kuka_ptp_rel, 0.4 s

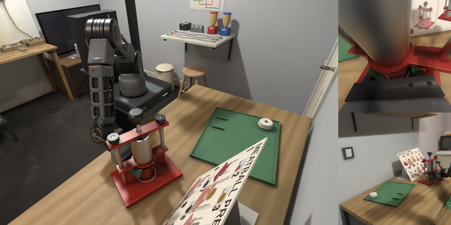R joints 55 45 108 -68 -61 -154, 486 -351 53, 96 3 -28, 3 -100 0, 55. Torso joints 476. Base. Camera 810 -605 545, -52 62 -58, 78 62 -4

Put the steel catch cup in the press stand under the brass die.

PTP_REL {A1 -0.34, A2 0.29, A3 -0.39, A4 0.34, A5 0.19, A6 -0.06}
GRIP(70.0)
